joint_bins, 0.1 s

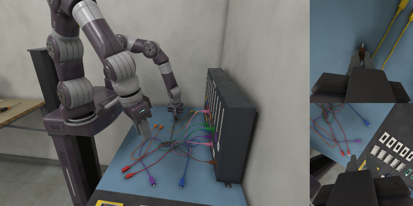R joints 29 -1 16 124 22 39 -90, 342 -287 262, 18 17 -97, 68 -73 0, 26. L joints 1 22 68 70 -56 26 131, 419 280 20, 6 37 -93, 99 -16 0, 15. Torso joints 733. Base. Camera 464 -731 562, -17 90 -40, 98 17 -3

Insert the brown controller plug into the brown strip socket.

128 128 128 128 128 128 128 70 126 116 128 138 126 128 122 0 128 128 128 128
